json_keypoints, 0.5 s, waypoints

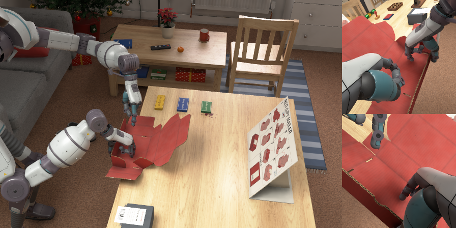R 645 -43 798, -9 -2 -100, 98 18 -9, 49, tips 21 10 153, 21 103 155, 8 54 93. L 631 154 887, -28 -8 -96, -72 68 15, 0, tips 44 -95 117, 40 -136 150, 7 -50 80. Base. Camera 1029 -1320 2161, -9 76 -64, 99 13 2
{"right": {"points": [655.6, -40.9, 917.1, 611.0, -48.8, 800.8, 678.1, -36.8, 794.4], "thumb": [21.2, 9.6, 153.3], "index": [21.4, 102.8, 154.9], "middle": [8.4, 54.2, 93.0]}, "left": {"points": [664.6, 164.2, 1002.3, 624.2, 160.9, 888.9, 638.5, 147.3, 885.9], "thumb": [44.2, -95.4, 117.5], "index": [39.9, -136.2, 149.5], "middle": [7.5, -50.2, 80.2]}, "base": [0.0, 0.0, 0.000]}

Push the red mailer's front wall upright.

{"right": {"points": [659.9, -40.5, 903.2, 607.2, -50.3, 789.4, 680.5, -37.2, 779.1], "thumb": [20.6, 10.3, 153.5], "index": [21.7, 117.8, 154.3], "middle": [8.3, 54.0, 92.4]}, "left": {"points": [588.8, 245.1, 983.9, 548.3, 209.4, 876.3, 566.3, 201.0, 874.2], "thumb": [44.7, -96.2, 117.1], "index": [39.8, -136.5, 149.4], "middle": [7.4, -50.4, 79.9]}}
